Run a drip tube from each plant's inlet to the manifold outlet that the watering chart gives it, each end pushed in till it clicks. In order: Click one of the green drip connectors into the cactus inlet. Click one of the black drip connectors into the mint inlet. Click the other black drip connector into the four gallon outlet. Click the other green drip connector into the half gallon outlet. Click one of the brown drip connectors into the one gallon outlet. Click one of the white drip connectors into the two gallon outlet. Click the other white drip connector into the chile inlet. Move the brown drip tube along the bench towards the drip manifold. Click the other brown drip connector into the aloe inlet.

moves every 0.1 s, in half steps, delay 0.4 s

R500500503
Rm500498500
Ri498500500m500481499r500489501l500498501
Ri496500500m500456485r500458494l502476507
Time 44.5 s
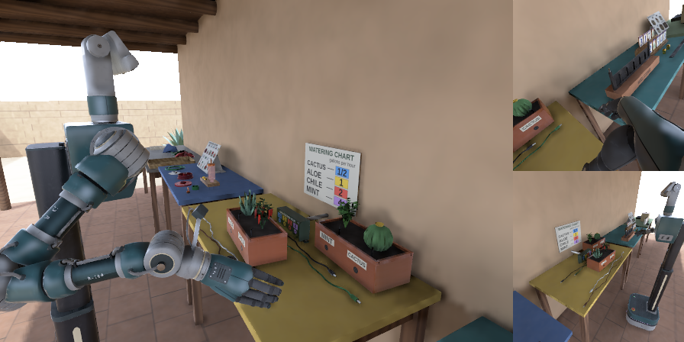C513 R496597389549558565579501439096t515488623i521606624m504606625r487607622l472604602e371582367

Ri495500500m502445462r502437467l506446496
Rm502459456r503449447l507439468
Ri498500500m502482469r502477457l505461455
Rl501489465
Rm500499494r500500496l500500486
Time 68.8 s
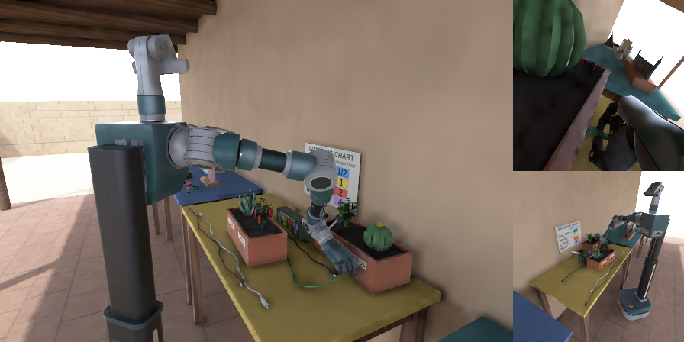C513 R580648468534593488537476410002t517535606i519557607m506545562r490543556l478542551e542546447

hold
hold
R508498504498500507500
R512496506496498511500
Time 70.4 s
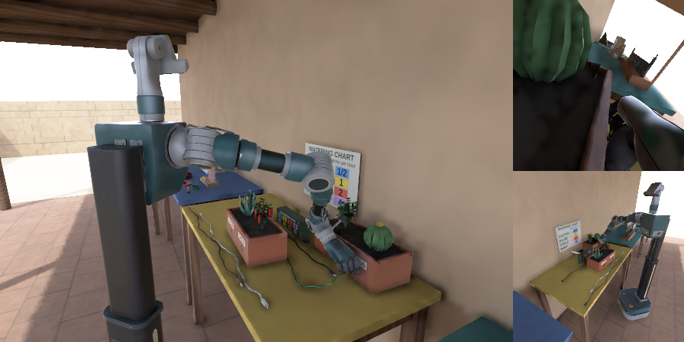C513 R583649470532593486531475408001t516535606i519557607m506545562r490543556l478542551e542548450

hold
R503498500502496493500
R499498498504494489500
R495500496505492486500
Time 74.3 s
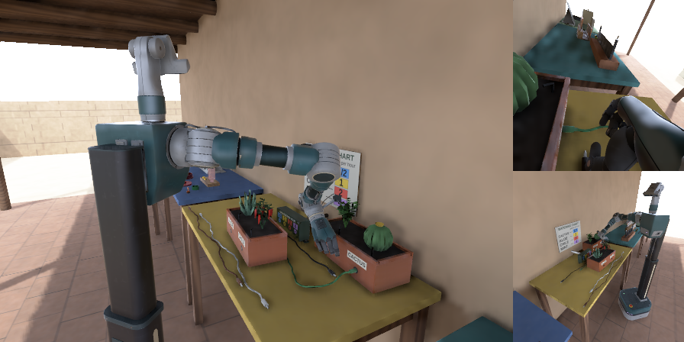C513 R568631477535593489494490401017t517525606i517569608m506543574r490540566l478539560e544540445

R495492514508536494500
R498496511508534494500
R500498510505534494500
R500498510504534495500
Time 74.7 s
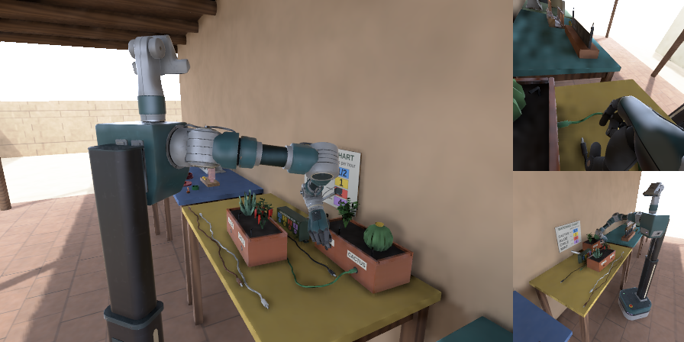C513 R565627483536593487469499405017t517525606i517569608m506543574r490540566l478539560e544540448

R500498507504528495500
R500498503504520495500
R498498501502512496500
hold
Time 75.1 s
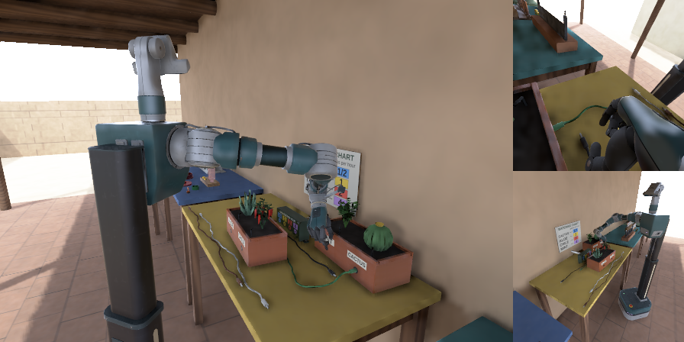C513 R565626486536592483446505416017t517525606i517569608m506543574r490540566l478539560e543541450

hold
R497498500
hold
R498508497
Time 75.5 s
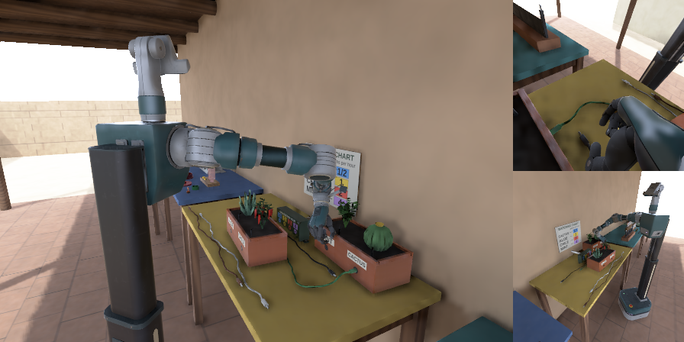C513 R566626487536591479433509426017t517525606i517569608m506543574r490540566l478539560e543541451

R500528490e497506510
R501548484500498500500
R502560483
R503566480500498500500
R502568479
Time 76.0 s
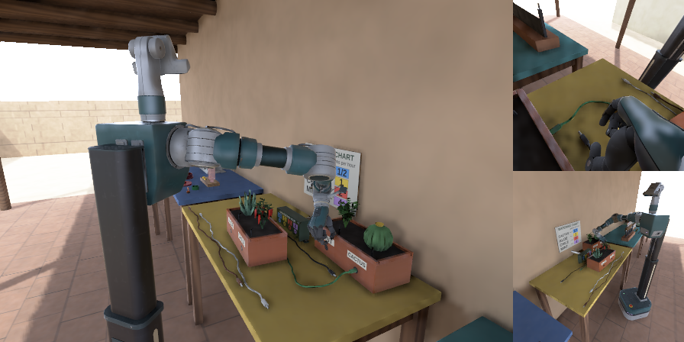C513 R566627487536591478433509426017t517525606i517569608m506543574r490540566l478539560e543542452

R503564480500498500500
R501560484
R500548487502498499500
R497538492
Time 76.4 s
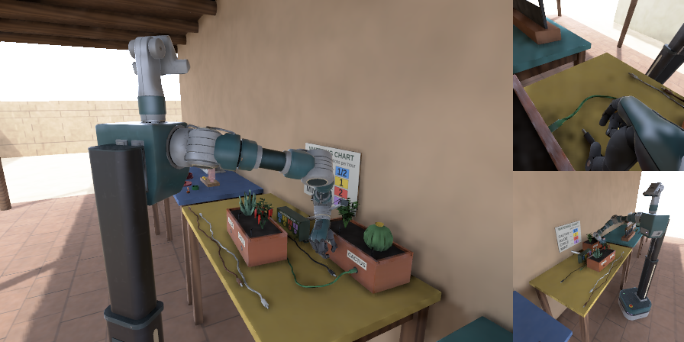C513 R567640483536591479434508425017t517525606i517569608m506543574r490540566l478539560e542546454

R498528497
R497524500
R499518498
hold
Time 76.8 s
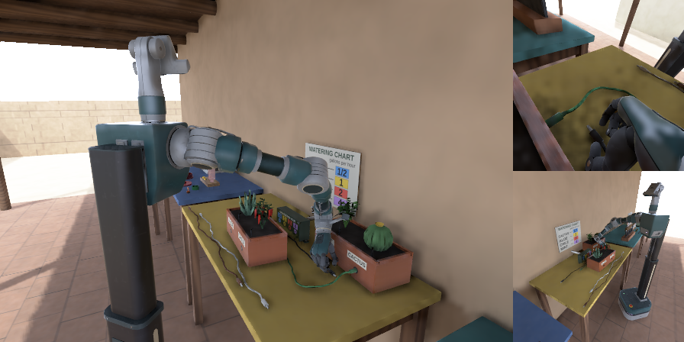C513 R568652481536591479435509425017t517525606i517569608m506543574r490540566l478539560e539553457

hold
hold
Rt501505500i500496501
hold
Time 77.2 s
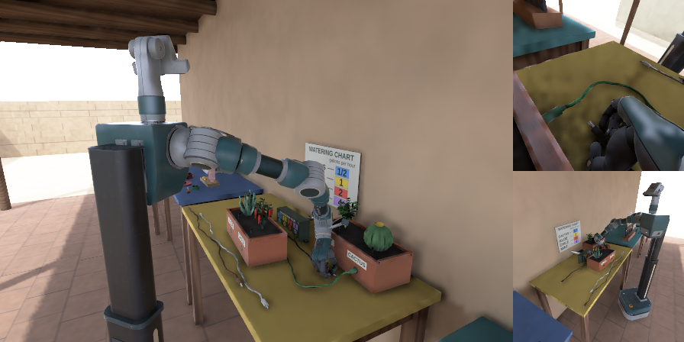C513 R567657480536591479435508425017t517525606i517569607m506543574r490540566l478539560e537556460

hold
Rt500502500i500496501
Ri500496501
Rt500502500i500496501
Rt500503500i500496501
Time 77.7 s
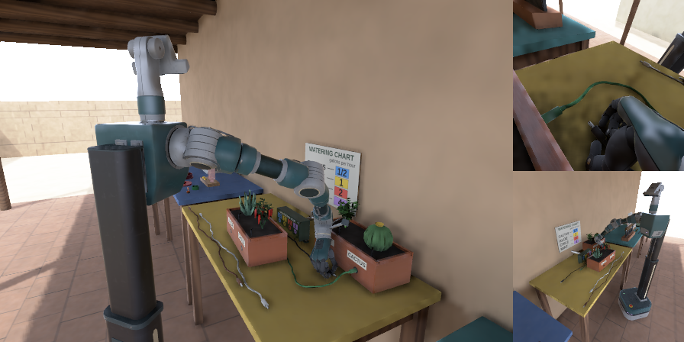C513 R567657480536591479435508424012t517528606i518566607m506543574r490540566l478539560e537557460

Rt500504500i500496501
Rt500502499i500498500
Rt501508496i501493496m500500497r500500497l501501498
Rt502513492i503488492
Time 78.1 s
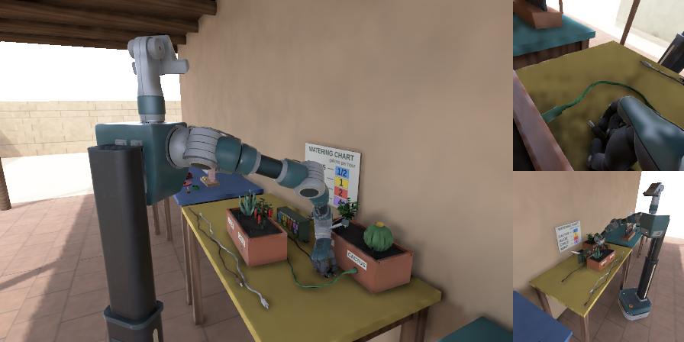C513 R567657480536591479435508424007t518530606i518562607m506543574r490540566l478539560e537557460

R497500500500500500500t502514492i503487492m500500497r500500497l501500497
Rt502514494i503486493m500500497r500500497l500500498
R498498497t501509497i499489495m500500497r500500497l500500498
Rt501504500i498493497m500500497r500500497l500500498
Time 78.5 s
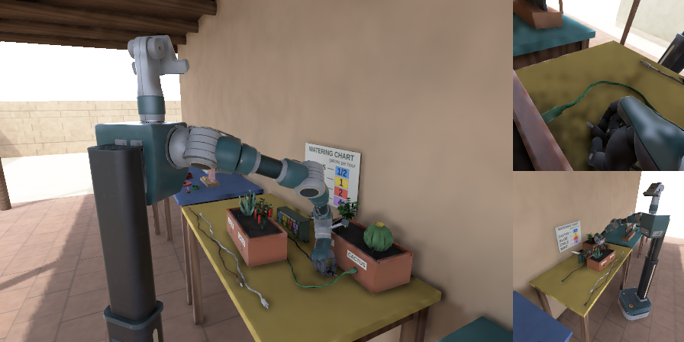C513 R567657480536591479435509424004t517533606i518560607m506543574r490540566l479539559e537557460

Rt502505498i502493496m500500497r500500497l501501498
Rt502508497i502491496m500500497l501501498
Rt502510495i502490494m500500497r500501497l500501498
Rt502512494i502488493m500500497l500500498
